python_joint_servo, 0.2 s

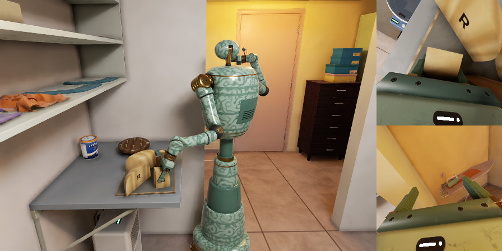R joints 7 60 58 135 -104 84 -7, 323 -360 644, 86 50 -7, 48 -86 -18, 110. L joints -30 -2 85 98 59 -74 5, -72 646 62, 19 47 -86, 93 -36 0, 53. Torso joints 628. Base. Camera -1029 1234 718, 73 -61 -31, -65 -76 -1
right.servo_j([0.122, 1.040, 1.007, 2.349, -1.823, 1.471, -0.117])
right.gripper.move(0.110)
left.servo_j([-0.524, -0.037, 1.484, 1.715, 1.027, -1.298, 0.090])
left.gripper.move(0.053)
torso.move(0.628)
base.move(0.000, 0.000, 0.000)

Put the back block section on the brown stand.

left.servo_j([-0.532, -0.039, 1.486, 1.735, 1.036, -1.316, 0.107])
left.gripper.move(0.041)
